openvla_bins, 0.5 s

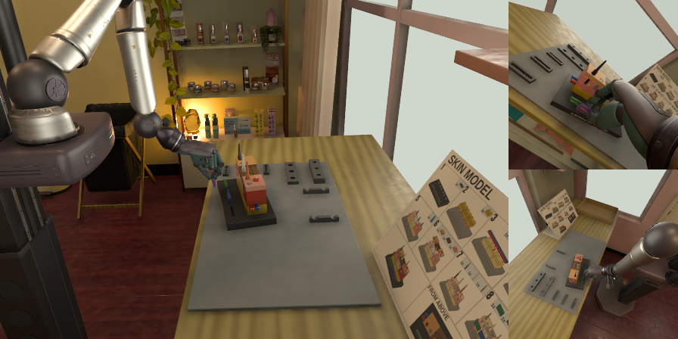R -125 15 1183, 27 86 44, 95 -30 0, 1, tips 15 38 124, 24 55 125, 7 54 125, -10 42 56, -22 42 51. Base. Camera 615, -4 -90 -43

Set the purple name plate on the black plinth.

163 160 72 131 130 108 0 128 128 128 128 128 128 128 128 128 128 128 128 128 128 128 128 128 128
